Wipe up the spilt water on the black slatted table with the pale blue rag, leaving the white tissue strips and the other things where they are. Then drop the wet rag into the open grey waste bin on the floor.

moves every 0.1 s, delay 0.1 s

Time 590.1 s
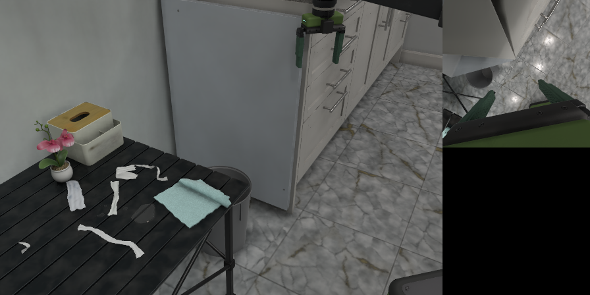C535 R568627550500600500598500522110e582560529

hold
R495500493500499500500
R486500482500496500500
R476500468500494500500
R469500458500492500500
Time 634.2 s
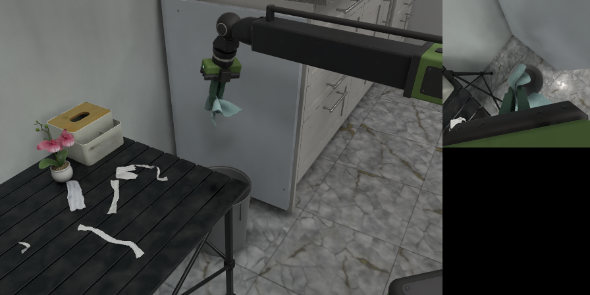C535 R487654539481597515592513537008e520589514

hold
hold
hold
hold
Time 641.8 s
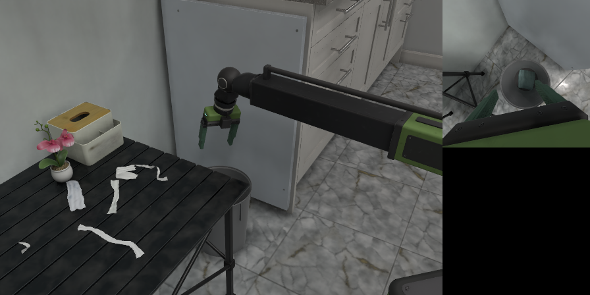C535 R487694539481597515592512537094e519628514

hold
hold
hold
hold
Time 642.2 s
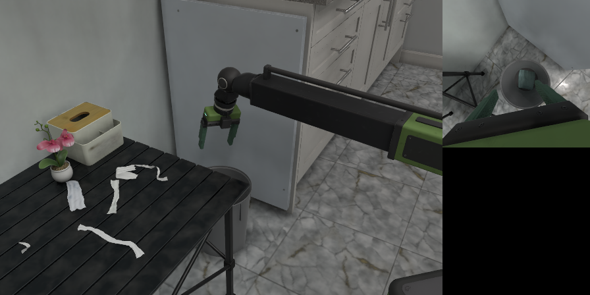C535 R487694539481597515592512537094e520629514

hold
hold
hold
hold
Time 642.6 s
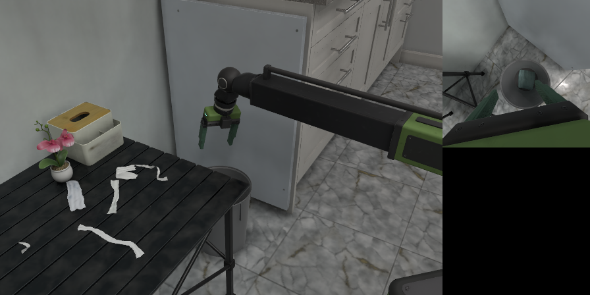C535 R487694539481597515592512537094e520629514

hold
hold
hold
hold
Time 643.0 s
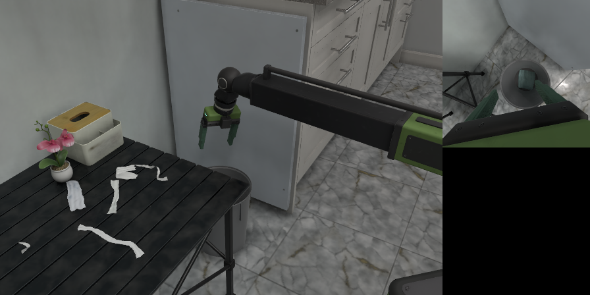C535 R487694539481597515592512537094e520629514

done
